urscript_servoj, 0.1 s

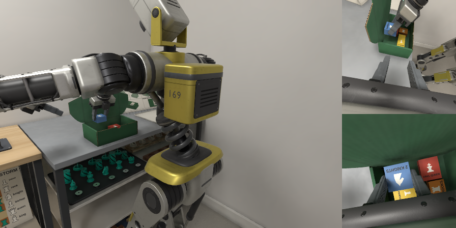R joints 94 5 -107 92 -112 73 93, 478 43 908, 42 0 -91, -1 -100 0, 49. L joints 61 70 -65 91 -46 73 -80, 437 245 983, 0 -82 -57, -100 0 0, 40. Torso joints 410. Base. Camera -428 494 1217, 65 -71 -29, -73 -68 3
servoj([1.6430, 0.0910, -1.8714, 1.5977, -1.9592, 1.2700, 1.6294]) # right
rq_move(141) # right
servoj([1.0712, 1.2132, -1.1325, 1.5929, -0.7963, 1.2729, -1.3969]) # left
rq_move(163) # left
set_torso([0.410])
set_base([0.000, 0.000, 0.0000])

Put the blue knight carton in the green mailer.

servoj([1.5584, 0.0704, -1.9269, 1.5549, -2.0438, 1.2143, 1.6598]) # right
rq_move(163) # right
servoj([1.0712, 1.2142, -1.1323, 1.5943, -0.7963, 1.2724, -1.3967]) # left
set_base([0.000, 0.000, 0.0001])
